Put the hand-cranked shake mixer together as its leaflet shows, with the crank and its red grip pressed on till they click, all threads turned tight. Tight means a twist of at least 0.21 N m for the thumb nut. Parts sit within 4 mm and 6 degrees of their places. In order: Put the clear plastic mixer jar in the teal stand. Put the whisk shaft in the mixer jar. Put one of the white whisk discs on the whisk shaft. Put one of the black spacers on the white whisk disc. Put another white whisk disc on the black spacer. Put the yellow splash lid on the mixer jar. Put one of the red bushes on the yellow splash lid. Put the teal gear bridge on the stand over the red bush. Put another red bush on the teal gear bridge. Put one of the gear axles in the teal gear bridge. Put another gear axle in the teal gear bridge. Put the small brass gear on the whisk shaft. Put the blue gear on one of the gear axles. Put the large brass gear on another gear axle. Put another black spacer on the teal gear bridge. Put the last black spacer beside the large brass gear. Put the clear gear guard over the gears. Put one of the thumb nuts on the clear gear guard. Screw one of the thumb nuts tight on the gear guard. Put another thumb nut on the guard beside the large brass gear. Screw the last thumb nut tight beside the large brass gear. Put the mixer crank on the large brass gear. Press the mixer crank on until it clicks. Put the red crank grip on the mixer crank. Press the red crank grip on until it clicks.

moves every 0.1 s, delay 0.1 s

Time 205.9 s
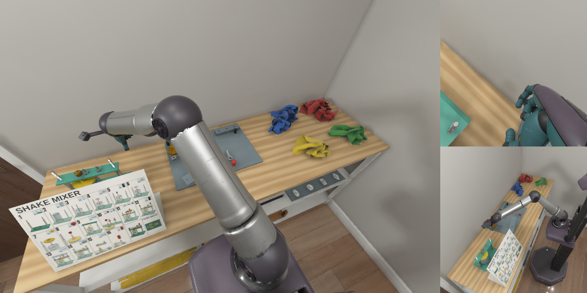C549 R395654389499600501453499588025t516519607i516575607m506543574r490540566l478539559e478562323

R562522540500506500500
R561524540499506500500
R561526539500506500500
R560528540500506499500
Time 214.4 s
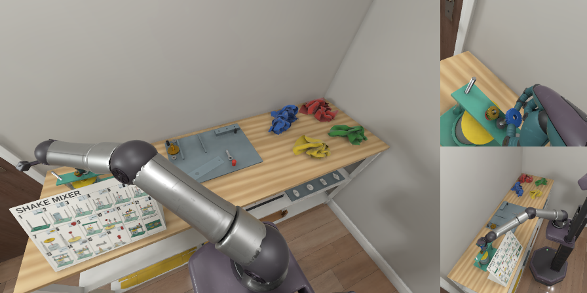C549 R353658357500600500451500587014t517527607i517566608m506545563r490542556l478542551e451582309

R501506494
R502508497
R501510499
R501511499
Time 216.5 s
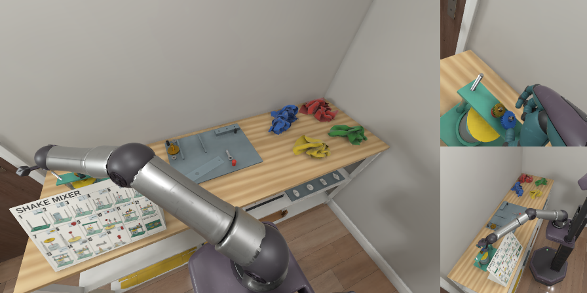C549 R353659356500600501451499587024t517519607i516574608m506543571r490540563l478540555e450582307

hold
Rm500500501r500500502
Rl501500502
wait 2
Rl500500501
Rt500500501i500501502m500500501
Rt501496508i500507510m499501512
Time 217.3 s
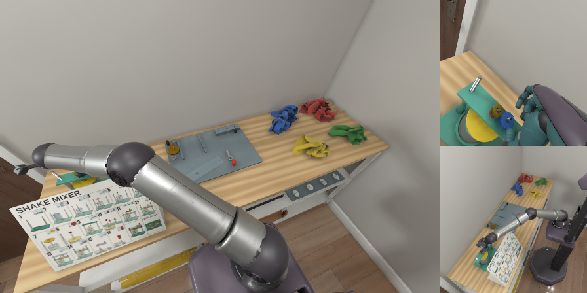C549 R353659356500600501451499587025t517519607i516575608m506543574r490540566l478540559e451582307

Rt503486515i501519516m498515535
Rt499475515i505526513m499537546
Rt499474507i507520505m501557535
Rt498485501i506509500m502546515l500499501
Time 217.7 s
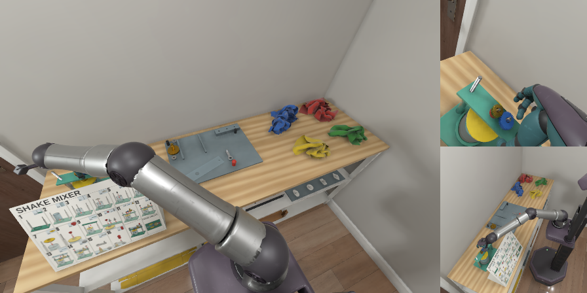C549 R353659356500600501451499587081t517495624i521603625m505579624r490540566l478540559e451582307

Rt498493499i503503500m501527502
hold
hold
hold
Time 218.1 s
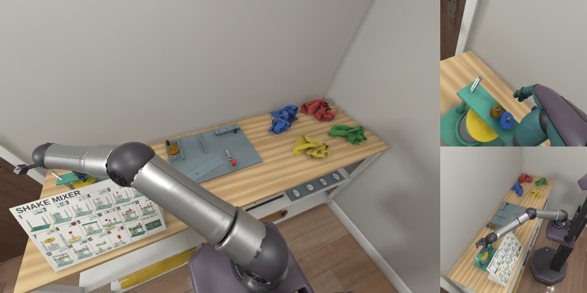C549 R353659356500600501451499587096t515488623i523605624m506606626r490540566l478539560e451582307

R504484502t500511501i500484501m500489499
R508470506t500516501
R520458516500501500500t500514501i500486501m500489500
R533456526t500512500i500487500m500487500
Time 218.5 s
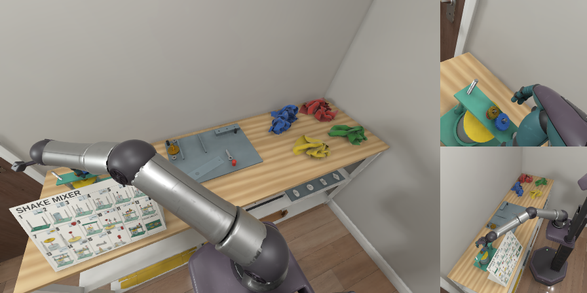C549 R355652358500600501451499587074t515503624i523589625m506595625r490540566l478539560e453578308

R545465536499502500500t500513500i500488500m500488500
R553476543499502500500t500513500i500489500m500488500
R557489547t500511500i500488500m500488500
R559499548500502500500t500509500i500495500m500488500e535480523
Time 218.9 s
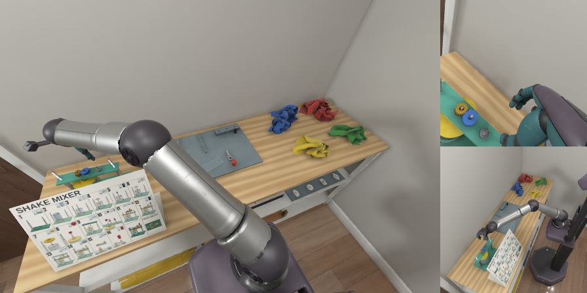C549 R369643370500600500453500588044t515517625i523574626m506579625r490540566l478539560e463567313

R559507548500502500500t500507500i500495500m500493500
R559512547500502500500t500502500i500497500m500499500l501500499
R558517548500502500500t500503500i500498500m500497500l501500500
R558521547500502500500t500503499i500498499l501500499
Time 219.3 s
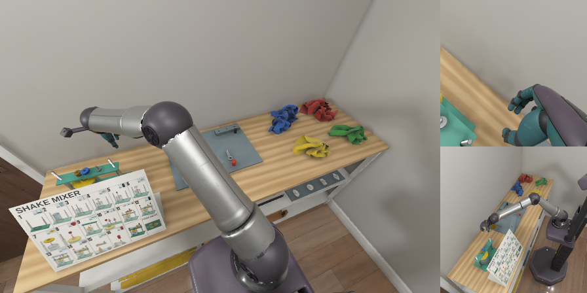C549 R387647386500600500455500589032t515523625i523569625m506572625r490540566l479539560e473563320

R557525546500502500500t500502500i501500500l500501500
R556527546500502500500
R555530545500502500500i500501500
R553534544500502500500
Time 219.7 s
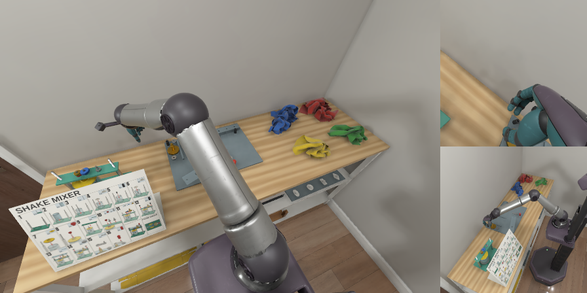C549 R404655401501600500457500590029t515525625i524569625m506569625r490540566l479540560e481564327

R552538542l500499500
R550542540500502500500e519522531
R546547537
R541550533500502501500
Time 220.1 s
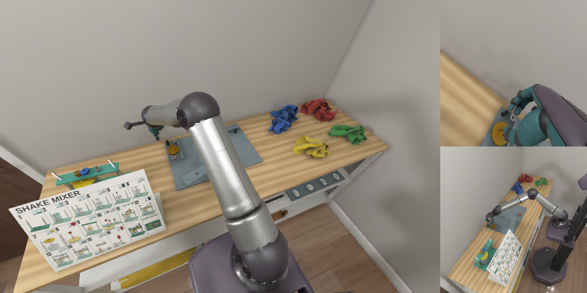C549 R419668414501600500458501591029t515525625i524569625m506569625r490540566l478539560e486570336

R531548524
R521541516
R511527508
R506514503
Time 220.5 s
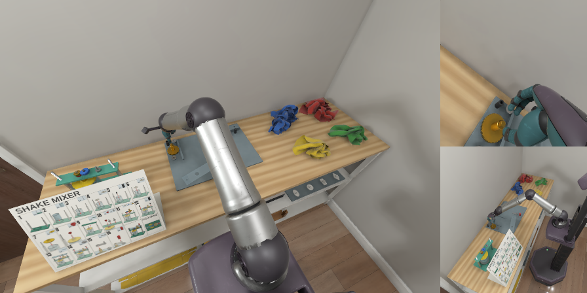C549 R426682420500600499459501591029t515525625i524569625m506569625r490540566l478539560e488578342

hold
hold
hold
hold
R501513499500501500500
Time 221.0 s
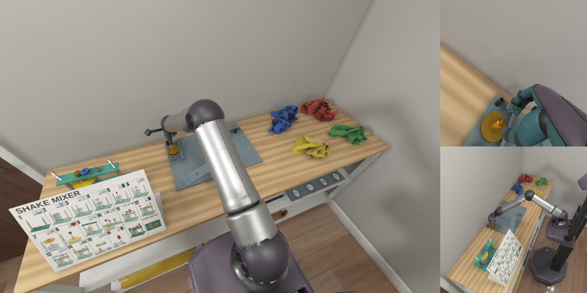C549 R427684421500600500460500591029t515525625i524569625m506569625r490540566l478539560e487579342

R501526499
R501537499
R500538499
R501529499501500500500
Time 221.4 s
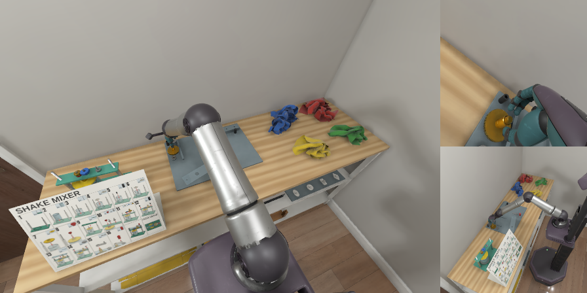C549 R427693421500600499460501592029t515525625i524569625m506569625r490540566l478539560e484584344

R501518499t500506500i500495500m500494500
Ri500490500m500490500
R501503499t500506500m500495500
Rt500505500i500496500m500495500
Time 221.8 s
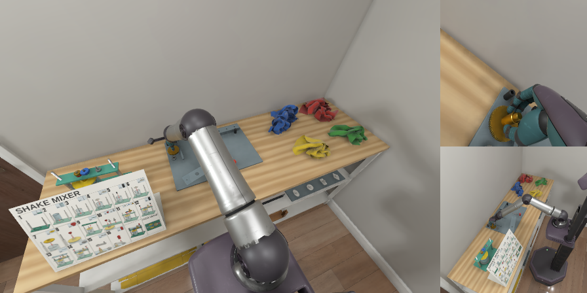C549 R427698421500600500460500592016t515530625i524561625m506562625r490540566l478539560e481587344

Rt500504499i499500500m500498499
Rt501512496i499496498m500494497r500500498l501501498
Rt502518493i499492497m500492496r500500497
R502500500t501514495i499494498m500494497r500500497l501501497
Ri499494498m500493497r500500497
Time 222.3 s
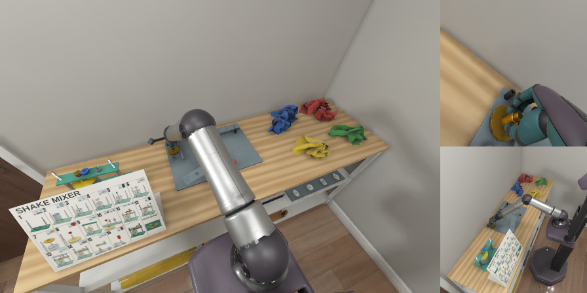C549 R427698420500600500460500592013t515533624i524560625m506561625r490540564l479540558e481587344

Rt501514496r500500497l500500498
Rm500493498r500500497l500500498
hold
R501498500r500501497l500501498
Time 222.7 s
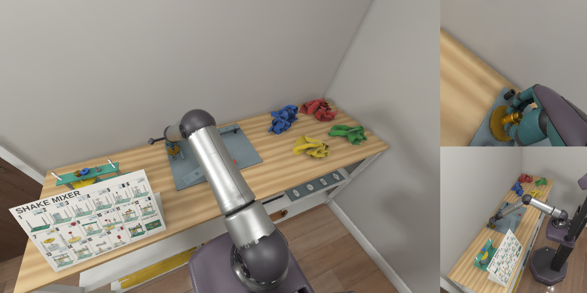C549 R427698421500600500460500592013t515532624i524560625m507560625r490540560l479540555e481587344

R501493499t501516495i498493498m499492497l500501498
R501486499t501514495i499494498m499493497r500501497l500501498
R501477500t501515495i499493498l500501498
R501470499t501517494i499492497m500491496r500501498
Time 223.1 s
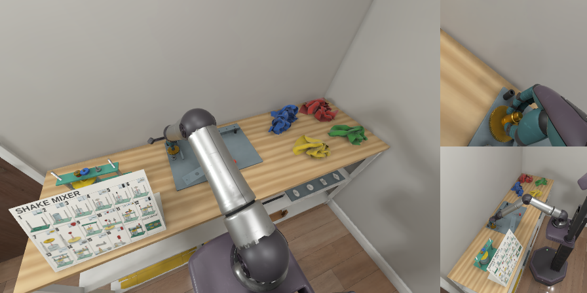C549 R427696420500600500460500592013t516533624i524561625m506561625r490541557l478541552e482585343

R501473499t501519494i498491497m500490496
Rt501520493m500490495r499502499
Ri498491497
hold
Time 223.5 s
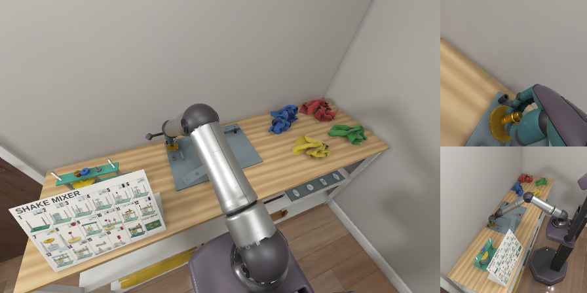C549 R427690420500600500460500592012t516533624i524561625m506561625r490543556l478542551e484582342

hold
hold
R491490492
R479481485
R464471476e484487483
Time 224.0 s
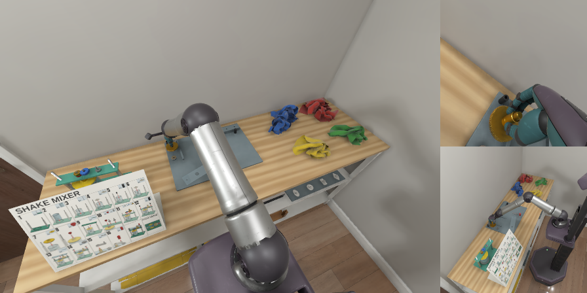C549 R425688419500600500460500592012t516533624i524561625m506561625r489543556l478542551e483580341

R454464470501499500500e481485479
R448460467
R445457467501499500500
R444457466501499500500
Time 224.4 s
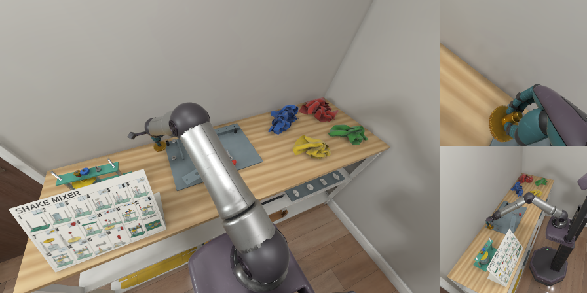C549 R409677410500600501459499591012t516533624i524561625m506561625r489543556l478542551e477575334

R444457465
R445458463501498500500
R447457461
R448457459
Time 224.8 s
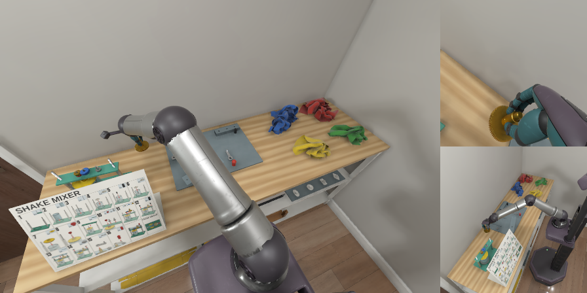C549 R392664399501600502458498591012t516533624i524561625m506561625r489543556l478542551e470573326

R450458456
R452460453501499501500
R456461449e483496475
R461463445501498500500
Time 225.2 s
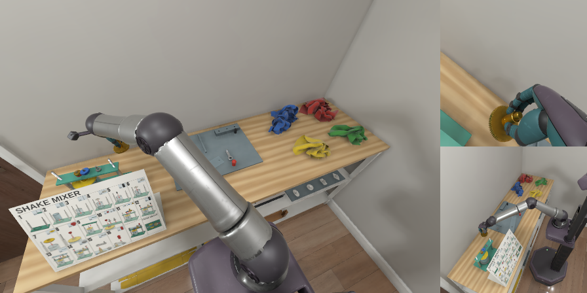C549 R376652385500600503457498590012t516533624i524560625m506561625r489543556l478542551e464571318

R468465442
R477472446
R486479454
R493487470
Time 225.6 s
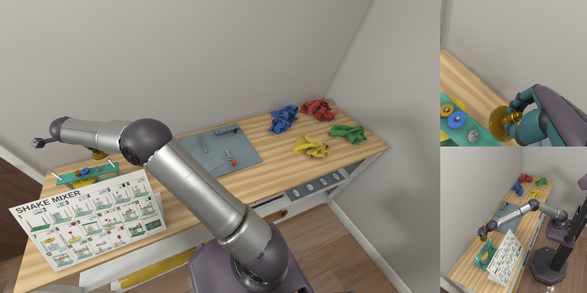C549 R367643368500600503456497590012t516533624i524561625m506561625r489543556l478542551e461567309

R498493484
hold
hold
hold
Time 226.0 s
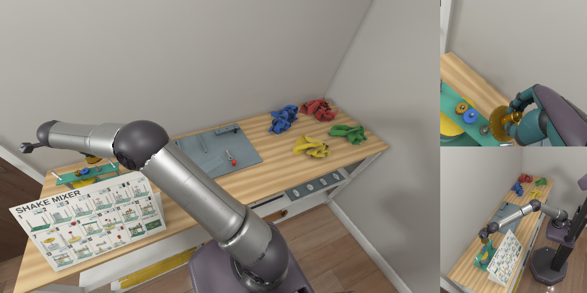C549 R366642364500600503456497590012t516533624i524561625m506561625r489543556l478542551e461566307

hold
R500504492501500501500
R497510486
R496516483
R497518485501500501500
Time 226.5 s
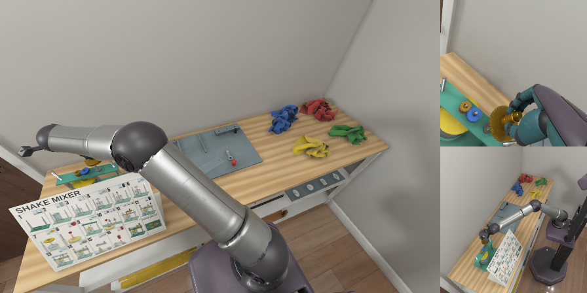C549 R365644361500600504456496590012t516533624i524561625m506561625r489543556l478542551e460566306

R500516491
R501511495
R501509498
R502509498
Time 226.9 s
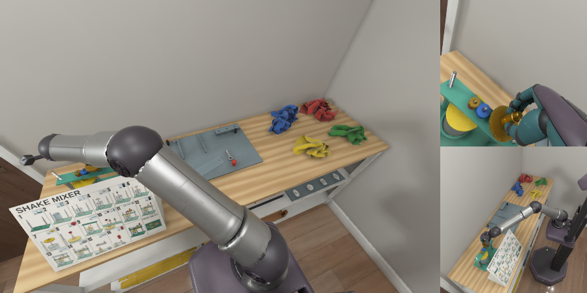C549 R364649359499600504456496590012t516533624i524560625m506561625r489543556l478542551e458567304

R502510499
R502510499
R502510499
R501509499
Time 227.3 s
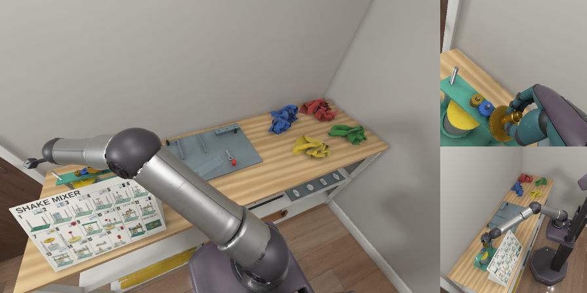C549 R364653359499600504456496590012t516533624i524561625m506561625r489543556l478542551e457569304

R501506499
hold
hold
hold
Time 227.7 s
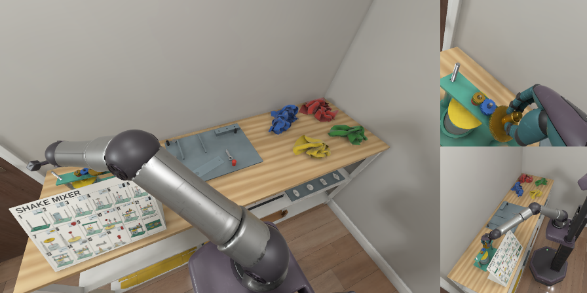C549 R364655359499600504456496590012t516533624i524561625m506561625r489543556l478542551e457570304

hold
Rt500510497i499495499m500494498
Rt500499500i500499500m500499500
R502497500t500498500i500502500m500502500
R502494499t500496500i500504500m500504500
R502482499i500504500m500504500
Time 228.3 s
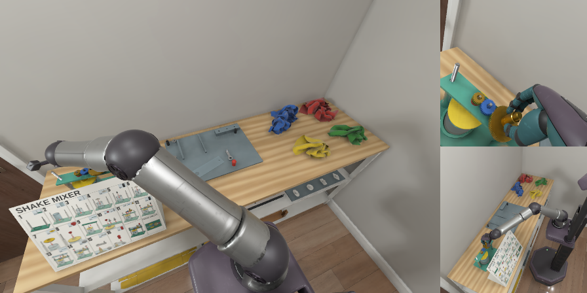C549 R364655359499600504456496590018t515530624i524563625m506563626r489543556l478542551e457569304

R504470500t500501500i500500499m500500499
R515465508500503501500t500501500i500499500m500500499r500498504l501498502
R529469517500508501500t499500500l500499503
R544482527499513501500t500499500i500501500m500501500r500498507l501498506e521479506
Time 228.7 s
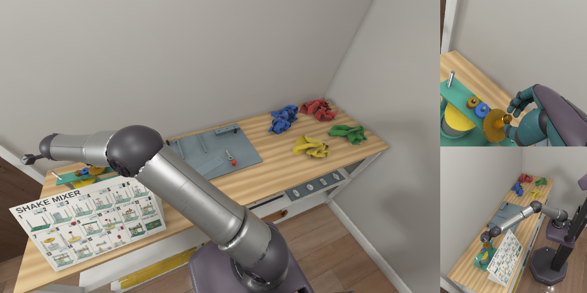C549 R367646361499600505459495591019t515530624i524564625m506564625r490541559l478540553e461565304

R555495533499516501500t500499500i500501500r500500504e521481507
R561505537499517501500r500500504l500500503e520484508
R564510538499518501500l500500502e518487507
R564513539499518501500r500500502e516490507
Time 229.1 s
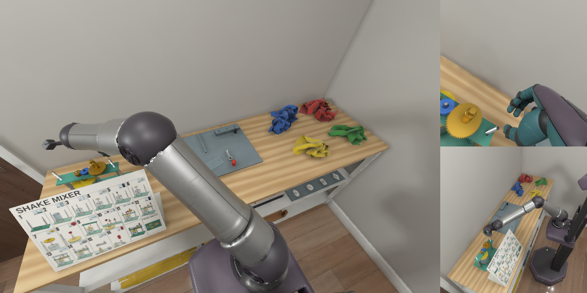C549 R384646372498600504475496597020t515529624i524565625m506565625r490541564l478540558e467559306

R565514539499519501500e514492508
R564515539500519501500r500499501l501500501e512495509
R565515539500519501500r500499501
R565516538500519501500
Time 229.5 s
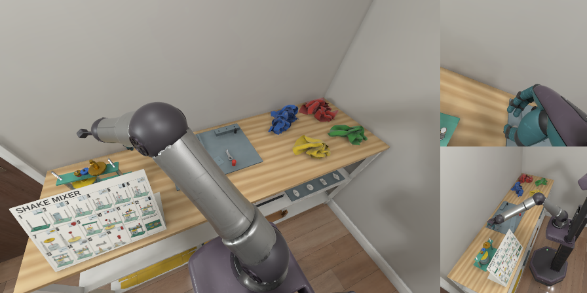C549 R404651385497600503496496600020t515529624i524565625m506565625r490540565l479539559e471556309

R565515538500519501500
R565516539500519501500
R564516539500518501500
R564517539500518501500
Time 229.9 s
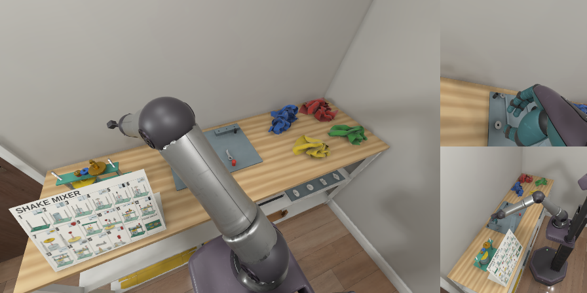C549 R424656397497600504516497599020t515529624i524565625m506565625r490540566l479539559e474557313

R564517538500518501500
R564517538500519501500
R564518538500519501500e510512526
R564517538500519502500
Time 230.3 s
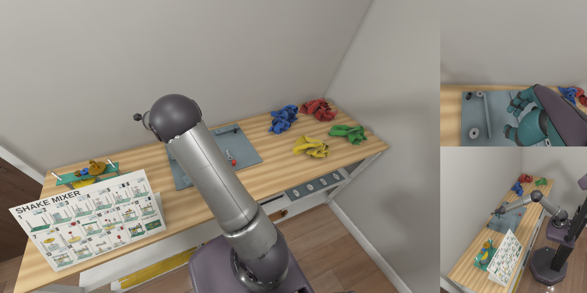C549 R443662410496600504536497593020t515529624i524565625m506565625r490540566l479539559e477560319

R564518538500519502500
R564518538501519501500
R564519538501518501500
R563519538501518501500
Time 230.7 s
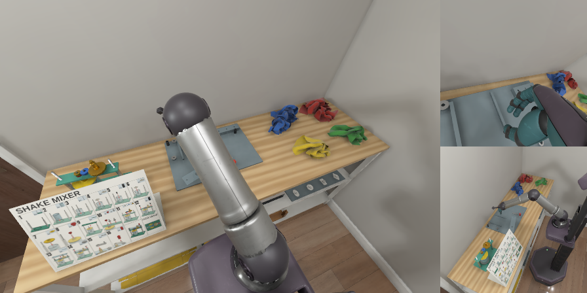C549 R463668422496600505554498584020t515529624i524565625m506565625r490540566l479539559e480565328

R563519538501518501500
R563520538501519501500
R564520538501519501500e522532534
R563520538501519501500
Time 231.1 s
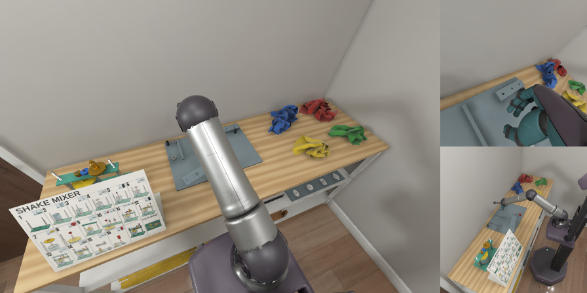C549 R482675434496600507570498571020t515529624i524565625m506565625r490540566l479539559e485573338

R563521538501518502500
R563521537501518502500
R563522537501518501500
R561523536501519501500
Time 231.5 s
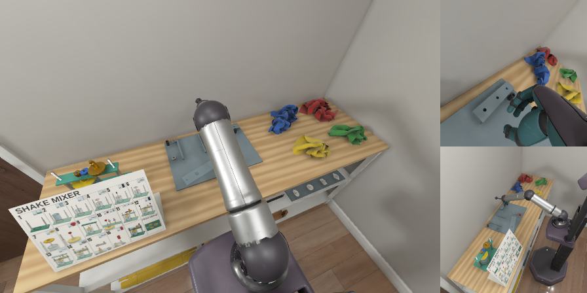C549 R501681447496600508583499556020t515529624i524565625m506565625r490540566l479539559e493586348

R558524535501518501500
R550523529501515501500
R539521522501512500500
R524514513501508500500
